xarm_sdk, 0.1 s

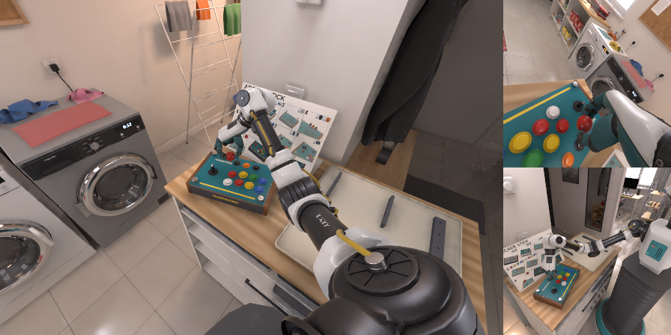R 562 -351 133, -1 -1 -100, 58 81 -1, 28, tips 16 26 124, 23 68 126, 6 69 126, -10 43 56, -22 42 51. Base. Head -38 42. Camera 72 -56 611, 57 -45 -69, -61 -79 2
arm.set_servo_cartesian([561.7, -350.6, 133.1, -179.6, -0.1, 144.4])
arm.set_gripper_position(246)
arm.move_thumb(15.7, 25.5, 124.1)
arm.move_index(23.2, 67.9, 125.7)
arm.move_middle(6.4, 68.8, 125.7)
arm.move_ring(-9.9, 42.9, 55.6)
arm.move_little(-22.1, 41.9, 51.0)
base.move(0.0, 0.0, 0.0)
head.move(-37.9, 42.0)

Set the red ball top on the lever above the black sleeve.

arm.set_servo_cartesian([561.4, -350.8, 133.2, -179.6, -0.1, 144.4])
arm.set_gripper_position(112)
arm.move_thumb(17.0, 35.5, 122.0)
arm.move_index(22.3, 61.5, 124.3)
arm.move_middle(6.4, 65.4, 124.8)
arm.move_ring(-10.0, 42.7, 55.7)
arm.move_little(-21.5, 41.5, 51.0)
base.move(0.0, 0.0, 3.3)
